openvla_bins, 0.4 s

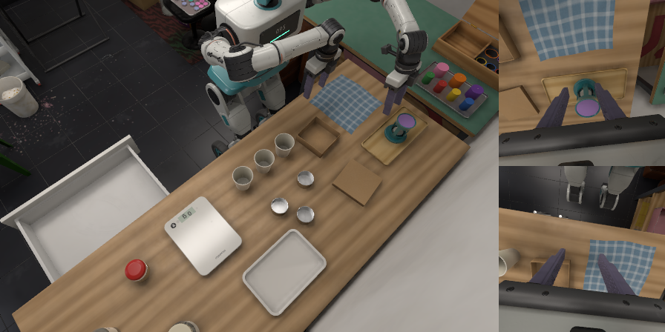R 244 -289 1170, -2 45 89, 74 -60 31, 73. L 518 -217 1129, 13 57 81, 73 -61 32, 57. Base. Camera 1932, 1 -45 -90

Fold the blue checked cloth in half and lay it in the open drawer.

174 84 168 128 128 124 87 94 117 168 155 105 136 91 128 128 128
